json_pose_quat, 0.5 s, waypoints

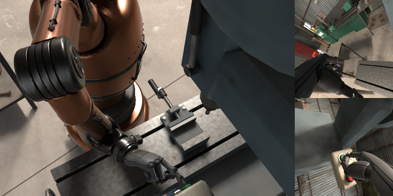R 328 -561 1153, 54 -74 -39, 61 2 79, 0, tips 27 66 79, 24 92 102, 5 34 54, -8 31 49. L 592 -77 1310, 0 0 -100, -100 0 0, 81, tips 13 10 103, 18 -89 104, 3 -89 105, -11 -90 102. Camera 309 -730 1873, -6 49 -87, 99 13 0
{"right": {"position": [0.328, -0.561, 1.153], "rotation": [0.550, 0.698, 0.458, 0.028], "gripper": 0.000, "thumb": [0.027, 0.066, 0.079], "index": [0.024, 0.092, 0.102], "middle": [0.005, 0.034, 0.054], "ring": [-0.008, 0.031, 0.049]}, "left": {"position": [0.592, -0.077, 1.310], "rotation": [0.000, -0.706, 0.708, 0.000], "gripper": 0.081, "thumb": [0.013, 0.010, 0.103], "index": [0.018, -0.089, 0.104], "middle": [0.003, -0.089, 0.105], "ring": [-0.011, -0.090, 0.102]}}

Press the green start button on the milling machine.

{"right": {"position": [0.251, -0.526, 1.132], "rotation": [0.514, 0.718, 0.468, 0.025], "thumb": [0.028, 0.066, 0.079], "ring": [-0.008, 0.032, 0.049]}, "left": {"position": [0.593, -0.078, 1.310]}}
